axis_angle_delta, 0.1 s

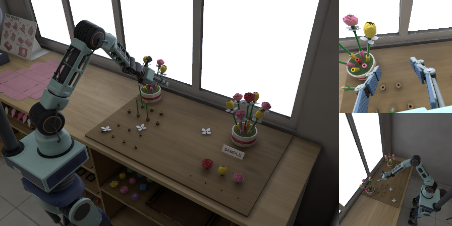R 709 -37 223, 71 -9 -70, 5 -98 18, 78. Base. Camera -507 -971 1152, 65 47 -60, 56 -83 -3

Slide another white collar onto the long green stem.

position: -0.6 -5.2 -1.6; rotation: 0.52 0.54 -0.66 3.7
base: 0.0 0.0 0.0
